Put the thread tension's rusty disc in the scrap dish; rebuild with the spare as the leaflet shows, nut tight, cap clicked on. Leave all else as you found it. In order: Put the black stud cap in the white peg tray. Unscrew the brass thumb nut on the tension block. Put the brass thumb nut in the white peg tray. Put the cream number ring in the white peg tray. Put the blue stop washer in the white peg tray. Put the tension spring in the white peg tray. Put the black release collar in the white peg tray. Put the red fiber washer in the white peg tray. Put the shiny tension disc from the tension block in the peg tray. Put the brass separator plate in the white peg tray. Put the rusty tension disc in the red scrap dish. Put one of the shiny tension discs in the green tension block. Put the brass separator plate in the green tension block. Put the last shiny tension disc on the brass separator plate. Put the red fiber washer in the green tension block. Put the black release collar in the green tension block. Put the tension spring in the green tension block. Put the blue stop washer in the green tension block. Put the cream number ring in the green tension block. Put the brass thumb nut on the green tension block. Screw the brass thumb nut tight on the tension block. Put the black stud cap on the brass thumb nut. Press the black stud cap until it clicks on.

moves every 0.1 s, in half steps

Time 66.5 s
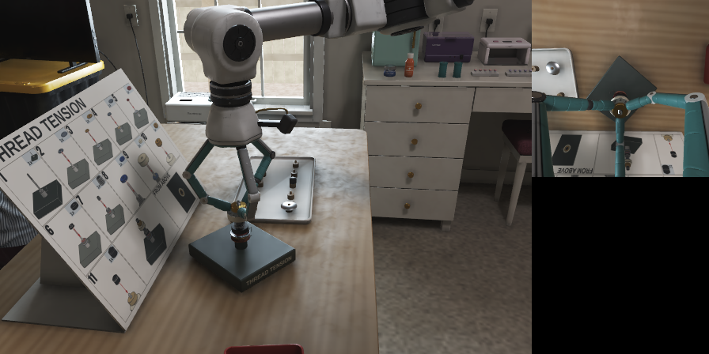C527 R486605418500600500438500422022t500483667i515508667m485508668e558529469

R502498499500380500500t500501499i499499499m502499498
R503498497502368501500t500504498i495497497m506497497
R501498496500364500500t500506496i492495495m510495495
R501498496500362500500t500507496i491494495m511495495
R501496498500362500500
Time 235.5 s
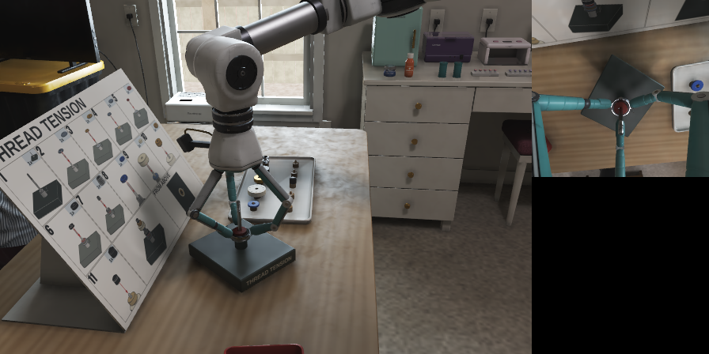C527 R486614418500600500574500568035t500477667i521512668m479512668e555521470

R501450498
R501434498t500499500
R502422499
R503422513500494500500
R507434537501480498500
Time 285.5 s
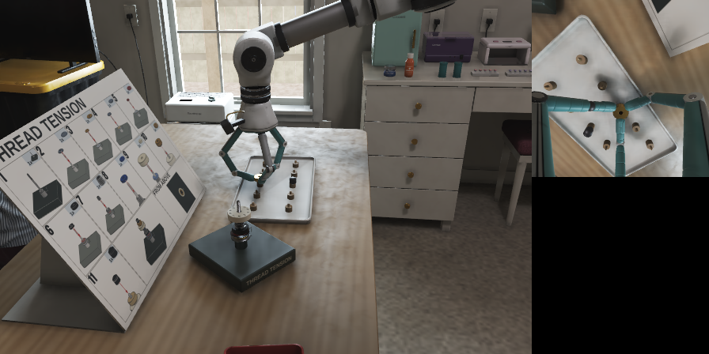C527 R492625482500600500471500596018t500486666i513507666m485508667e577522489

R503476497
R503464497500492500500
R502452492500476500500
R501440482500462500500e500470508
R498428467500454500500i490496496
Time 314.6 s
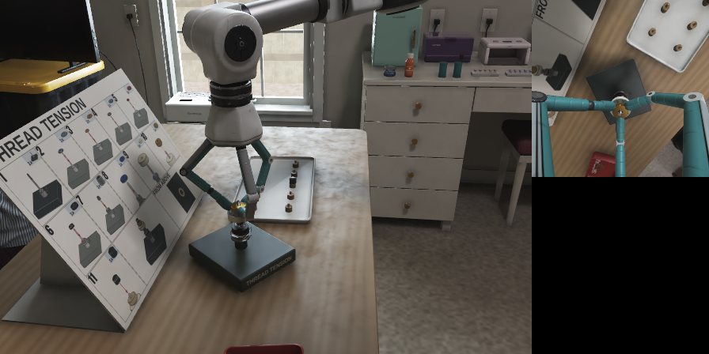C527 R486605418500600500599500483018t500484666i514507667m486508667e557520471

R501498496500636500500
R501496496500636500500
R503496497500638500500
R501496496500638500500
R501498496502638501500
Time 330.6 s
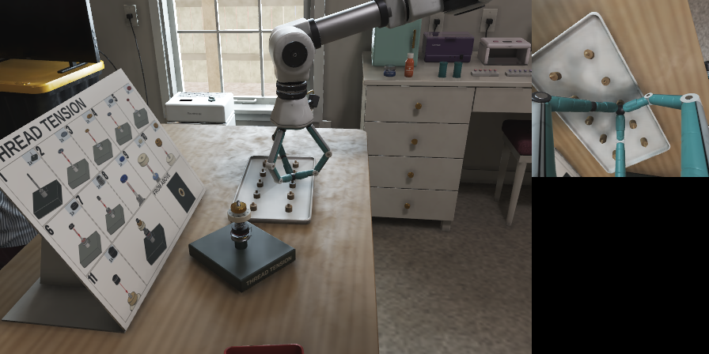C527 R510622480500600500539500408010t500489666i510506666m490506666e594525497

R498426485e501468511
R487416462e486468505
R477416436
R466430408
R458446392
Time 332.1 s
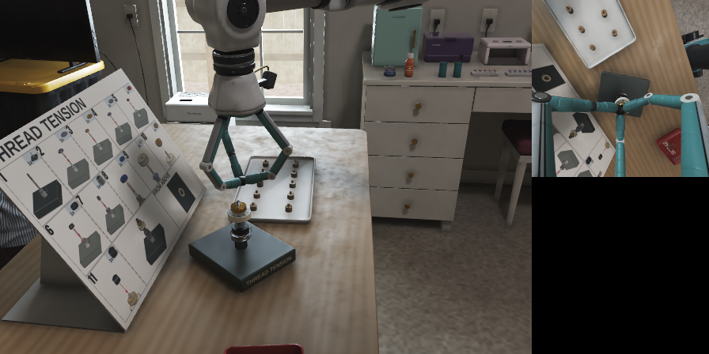C527 R487595422500600501539500408010t500489666i510506666m490506666e559519474

R489524464
R496522484498500501500
R502514494
hold
hold
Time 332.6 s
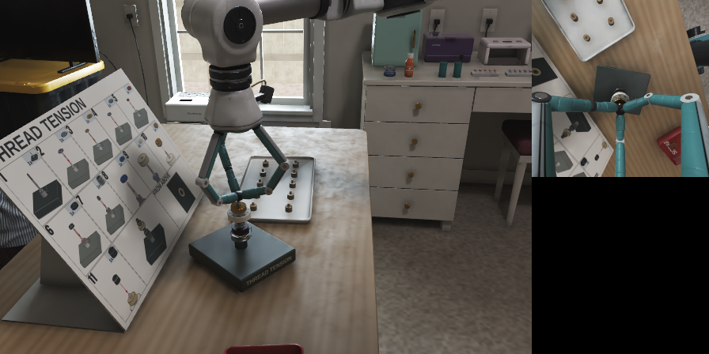C527 R486599418500600499539500408010t500489666i510506666m490506666e557522472

R501498498
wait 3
R501500498
R501504498502500501500
R501510498i495495497
R501510496
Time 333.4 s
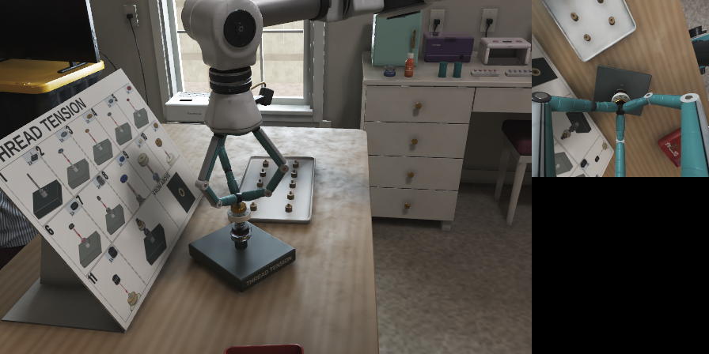C527 R486601418500600500539500408010t500489666i510505666m490506666e557522471

R501508496
hold
hold
hold
Rt500503499i495498498m504498498
Rt500501499i498499499m501499499
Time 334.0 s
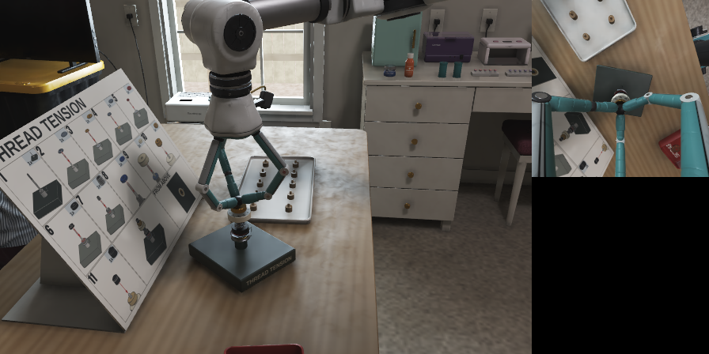C527 R485602418500600500539500408011t500488666i511505666m490506666e557523471

R501490498t500499500i501500500m499500500
R502484499t500499500i501500500m499501500
R502480499t500498500i502501500m499501500
R502482499t500498500m498501500
hold
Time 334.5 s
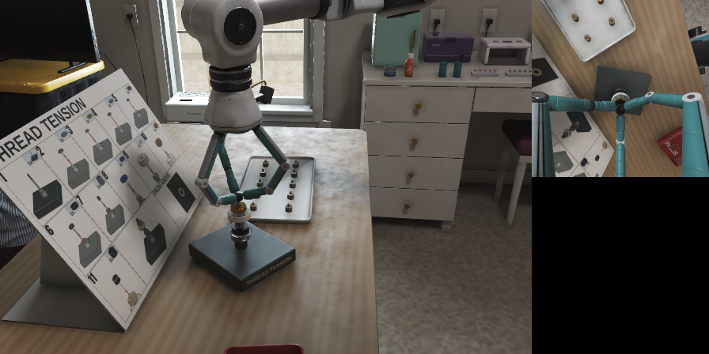C527 R486599418500600500539500408015t500486667i513506667m488507666e557522471

R501492496t500499500i501501500
Rt500499500
Rm499501501
Rt500499501i501501501
hold
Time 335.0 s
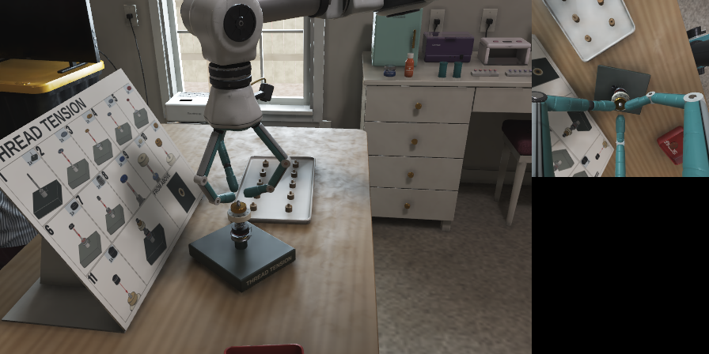C527 R486599418500600500539500408019t500484667i514507667m486508667e557521471

Rt500501500i498500500m502499500
Rt500505500i495498500m504497500
hold
Rt500505500i496497500m504497500
Rt500505500i496497500m504498500
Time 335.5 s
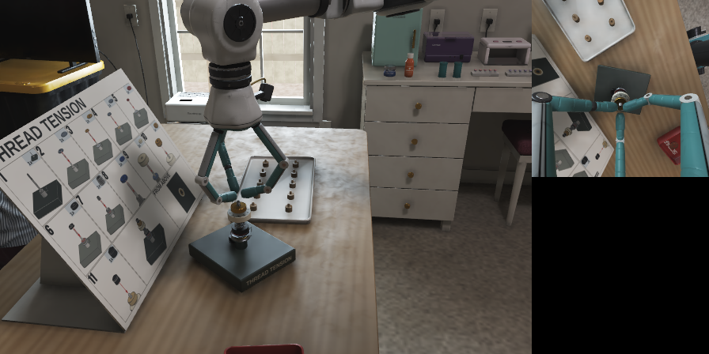C527 R486599418500600500539500408010t500488667i510506667m490506667e557521471

Rt500505500i496497500m504498500
Rt500505500i496498500m504498500
Rt500505500i496498500m504498500
Rt500501499i499500499m501499499
R501500498t500503498i496498498m503498498
R501504498m504497498
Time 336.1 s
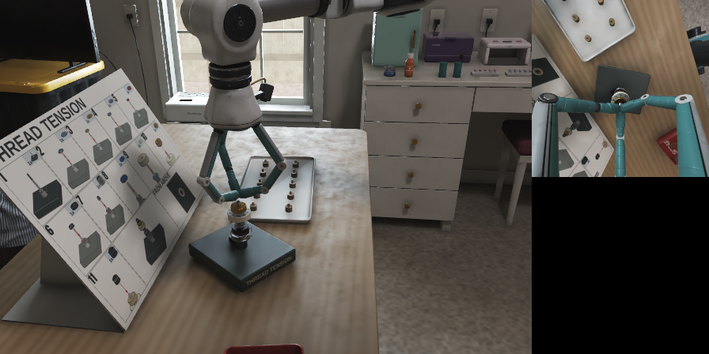C527 R486599418500600500539500408000t500494667i505503668m494503668e557521471

R501506498i496497498
R502508499
R503508497
R503508497
R501506498
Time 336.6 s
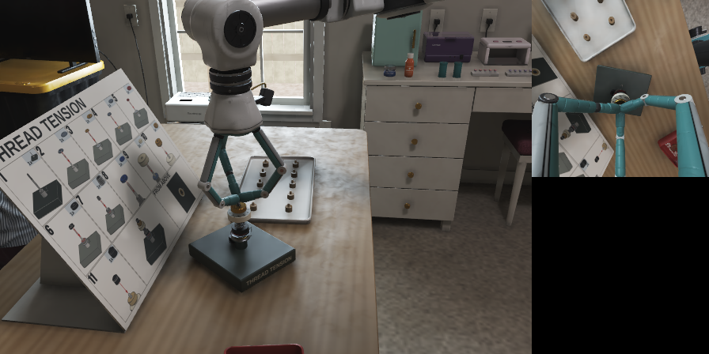C527 R486600418500600500539500408000t500495667i506503668m495503668e557522471

R501506498
hold
hold
R501492498
R501482498
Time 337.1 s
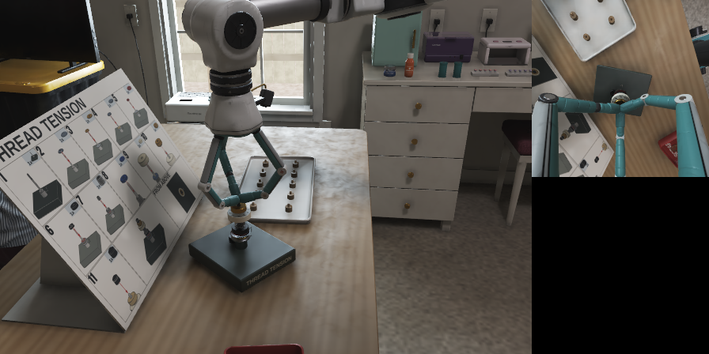C527 R486601418499600500539500408000t500495667i506502668m495503668e557522471

R501480498
hold
R503492497
hold
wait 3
R501500498
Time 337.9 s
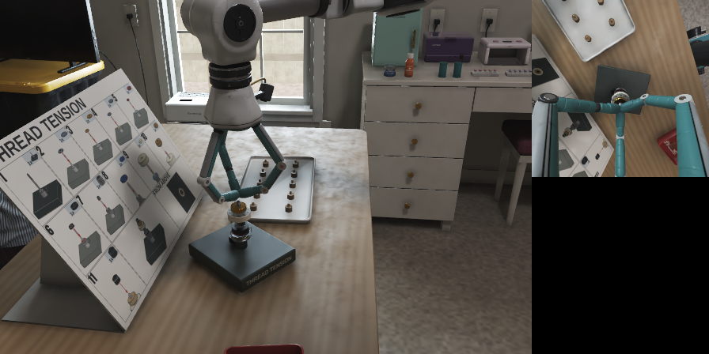C527 R486599418500600500539500408000t500495667i506502668m495503668e557521471

R501504498i496499498
R502506499
R503508497
R503508497
R501508496
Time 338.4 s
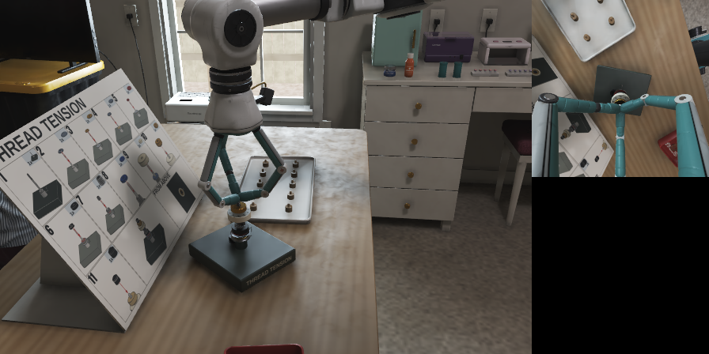C527 R486600418500600500539500408000t500495667i505503668m495503668e557522471

R501510498
R501510498
R502510499
R502508499501500498500
Rt500504498i494498498m505497498
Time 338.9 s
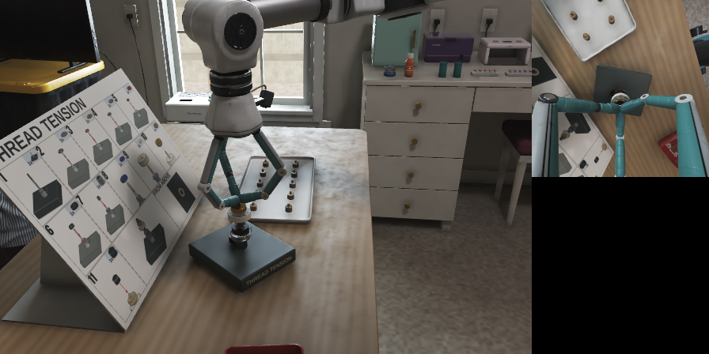C527 R486601418500600500539500408000t500495667i506502667m495503667e557523471

Rt500505498i494497498
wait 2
R502492499t500505497i493497497m506497497
R502480499i492496497m507496497
R502478499t500506496i492496496m508496496
Rt500507496i491495495m508495495
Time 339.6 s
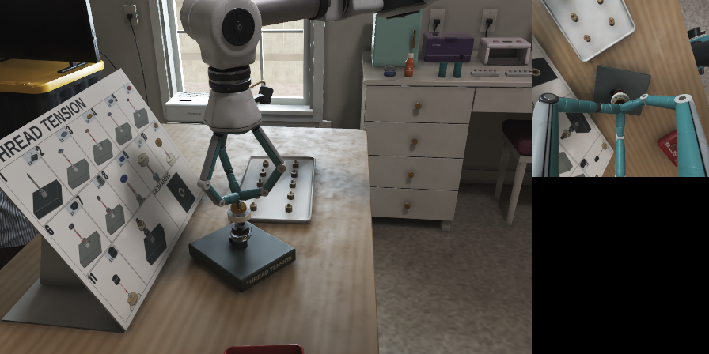C527 R486600418500600500539500408000t500495667i505502667m495503667e557522471

Ri490495495m509495495
Rt500508495i489495494m510494494
Ri489494493
Rt500509495i488494493m511493493
Rt500506496i491496494m509495494
Rt500493499i503503498m497502498
Rt500480500i516511500m484510500
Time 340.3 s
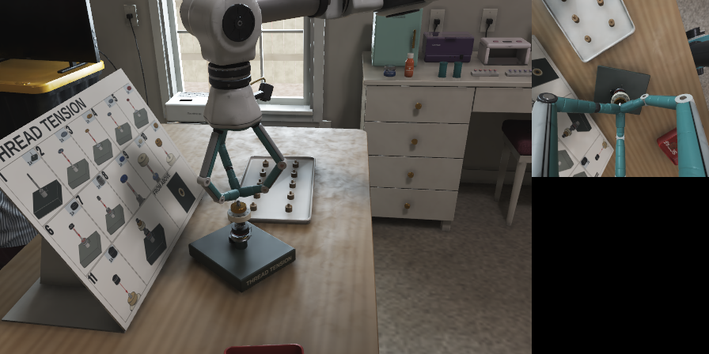C527 R486599418500600500539500408002t500492666i506503666m494504666e557521471

Ri521513501m479512501
Rt500482501i517510502m483510502
hold
Ri501501500m498501500
hold
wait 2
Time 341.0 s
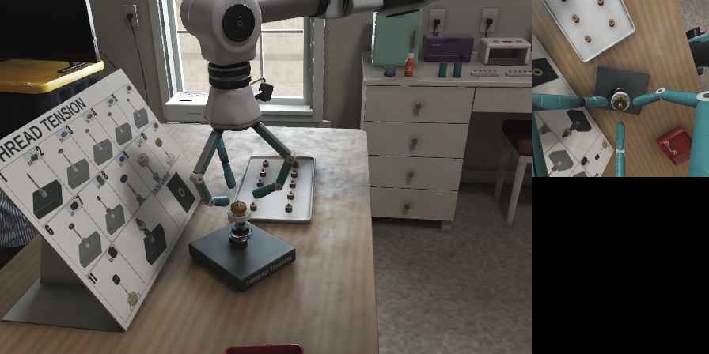C527 R486599418500600500539500408047t500470667i525515668m474515668e557521471

R501508498500492500500
R501518498500486500500
R501534496500486500500
R501544496
R503554497
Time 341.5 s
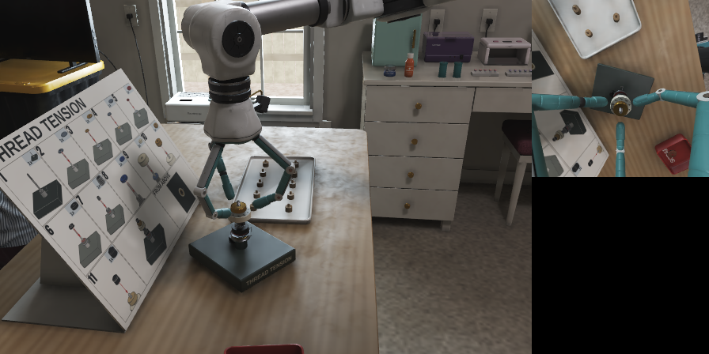C527 R486604418500600500545500411047t500470667i525515668m474515668e557523470

R504558499
R511556499
R515548498
R519540497
R519530497
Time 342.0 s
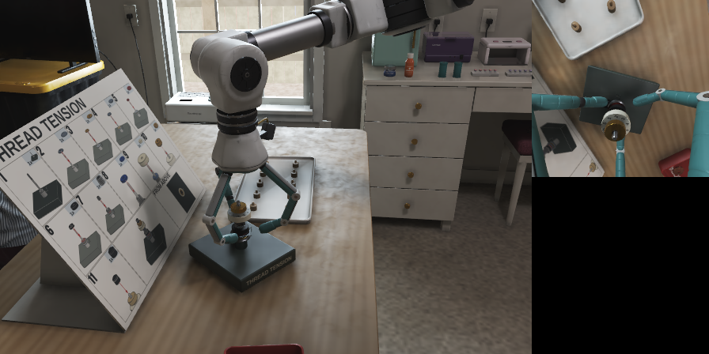C527 R488615418500600500545500411047t500470667i525515668m474515668e559529470

R514520495e509502506
Re503498503
hold
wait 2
R502498499
R502502499
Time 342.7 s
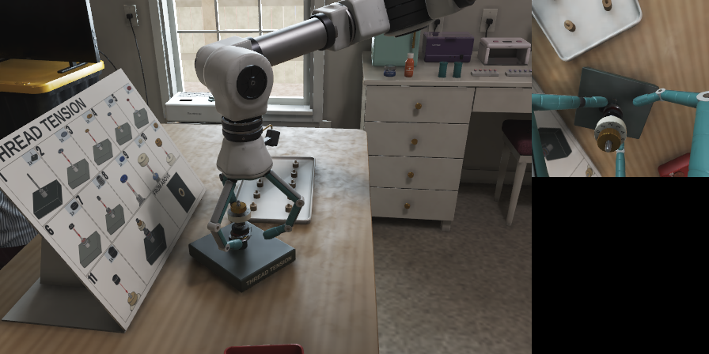C527 R489618418500600500545500411047t500470667i525515668m474515668e559529470

R502506499
R502510499
R501512498
R501512498
R501510496
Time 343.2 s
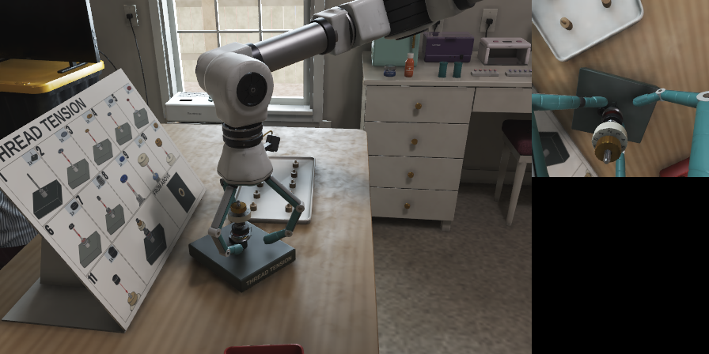C527 R489621418500600500545500411047t500470667i525515668m474515668e559530470

R502508494
R500504492
R497502489
R495500488
R492498490
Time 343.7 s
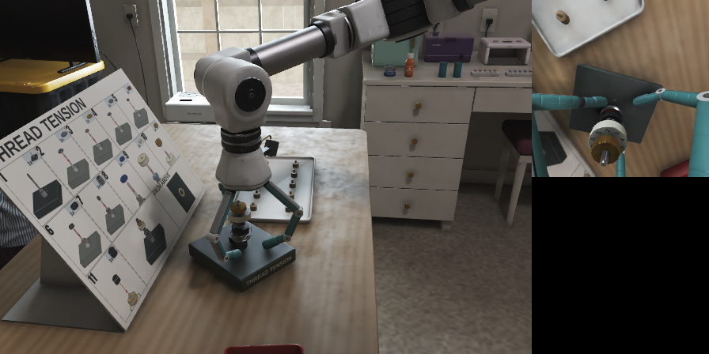C527 R488622416500600500545500411047t500470667i525515668m474515668e559531468

R490498491
R488496491
R488498489
R488498491
R490498491
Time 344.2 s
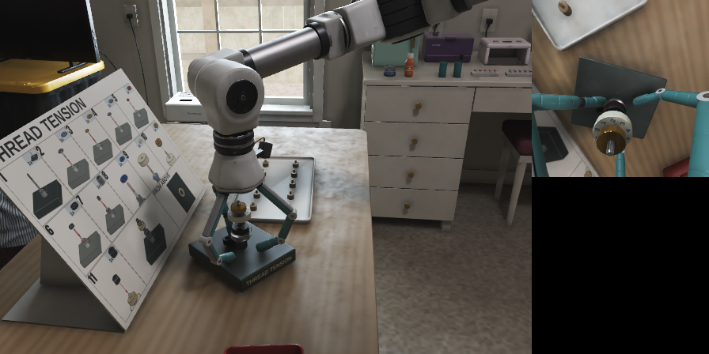C527 R486622415500600500545500411047t500470667i525515668m474515668e557531466

R490496491
R490496491
R492498492
R493498494
R495498495
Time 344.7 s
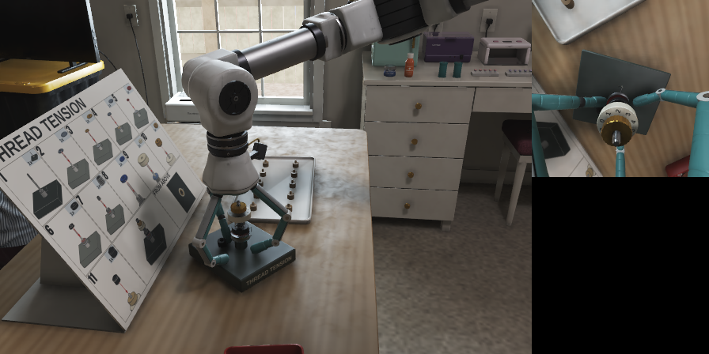C527 R484622414500600500545500411047t500470667i525515668m474515668e555531464

hold
hold
hold
R502498501
R505496505
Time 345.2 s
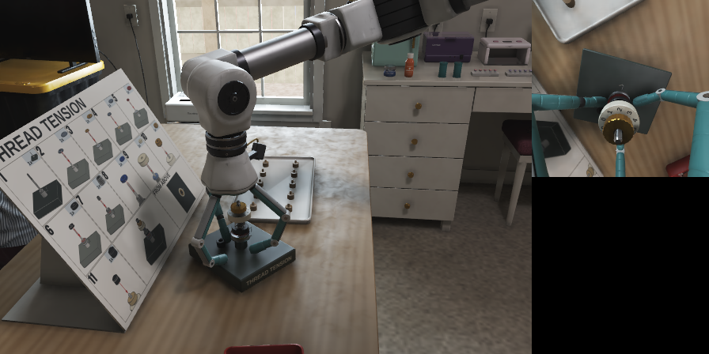C527 R483622414500600500545500411047t500470667i525515668m474515668e555531463

R506494510
R507492514
R509484515
R511474515
R512458511
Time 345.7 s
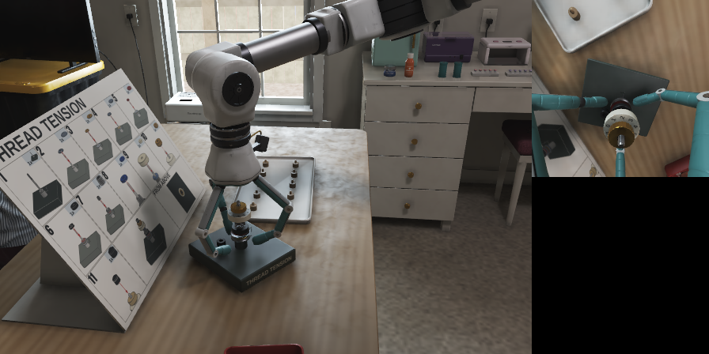C527 R485619417500600500545500411047t500470667i525515668m474515668e557530466

R510444509
R505436503
R502438499
R502456499
hold
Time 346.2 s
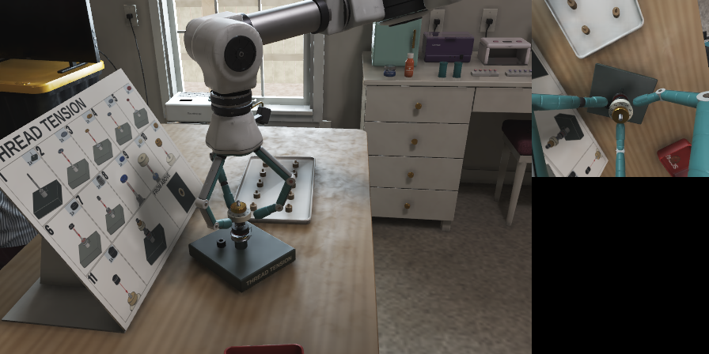C527 R486608418500600500545500411047t500470667i525515668m474515668e557525470

hold
R501496498
hold
hold
R501498496500490500500t500495514i505503514m495503514
R501498496500480500500t500488529i510505529m490506529
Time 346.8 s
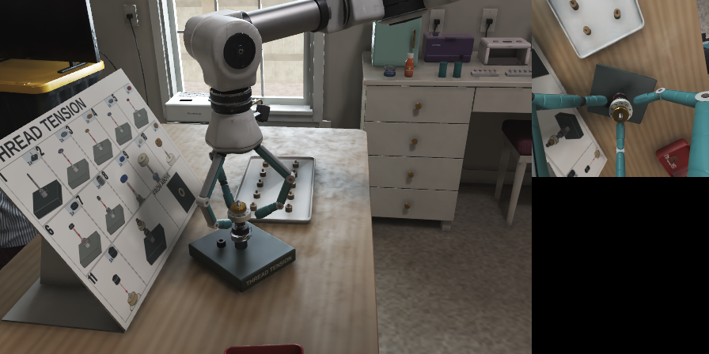C527 R486608418500600500547500412050t500469671i527516671m473516671e557524470

R501498498500472500500t500479528i512507528m488507528
R500498500500468500500t500487516i508504514m492504514
R499498502500466500500t500493505i508504505m493504505
R497498503500464500500
R497498505499466502500
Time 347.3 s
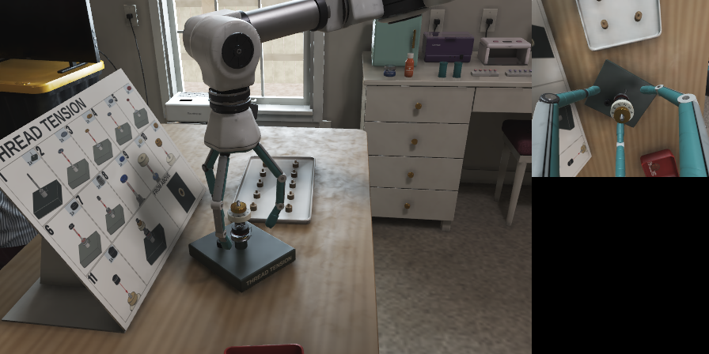C527 R485608419500600500566500425088t500449699i543525699m457525699e557524470

R494498507499470502500
R491498512502476501500
R485496517502482501500
R482496522500488500500
R481498524
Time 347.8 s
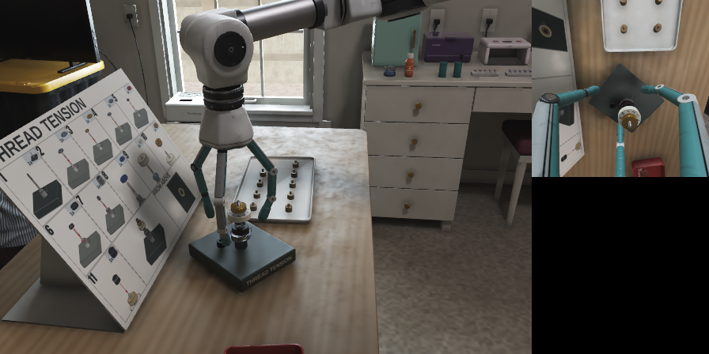C527 R482608423500600500579500438089t500449699i544525699m456526699e557523470

R482498522
R485498519
R488496513
R492496508
hold
